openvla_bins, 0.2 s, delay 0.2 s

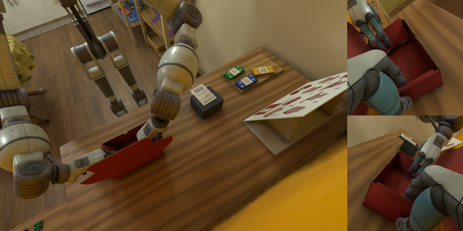R -267 207 664, 27 43 86, 85 -52 0, 30, tips 22 34 152, 29 85 154, 6 85 154. L -78 113 703, 25 44 86, 84 -55 4, 4, tips 22 -46 150, 30 -69 152, 7 -71 151. Base. Camera 688, -11 -51 -85

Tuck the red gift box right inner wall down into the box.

129 129 130 123 120 134 51 128 129 127 128 127 128 128 128 128 128 128 128 128 128 128 0 128 128 128 128 128 128 128 128 128 128 128 128
